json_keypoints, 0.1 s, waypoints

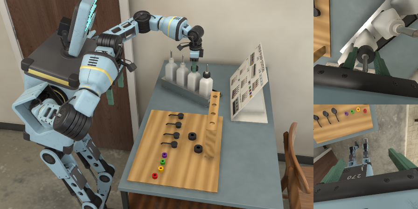R 318 -181 432, 0 0 -100, 0 -100 0, 110. L 543 449 196, 0 0 -100, -5 100 0, 40. Base. Camera 741 -1183 1172, -20 77 -60, 97 23 -4
{"right": {"points": [318.3, -181.0, 552.5, 318.0, -116.2, 432.4, 317.9, -246.2, 432.6]}, "left": {"points": [543.0, 449.3, 315.9, 541.1, 479.2, 195.9, 544.0, 419.4, 195.9]}, "base": [0.0, 0.0, 0.000]}

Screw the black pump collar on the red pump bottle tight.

{"right": {"points": [316.9, -180.8, 552.7, 316.9, -115.8, 432.7, 316.9, -245.8, 432.7]}, "left": {"points": [542.4, 449.5, 316.0, 548.1, 473.9, 195.9, 537.1, 424.1, 196.1]}}
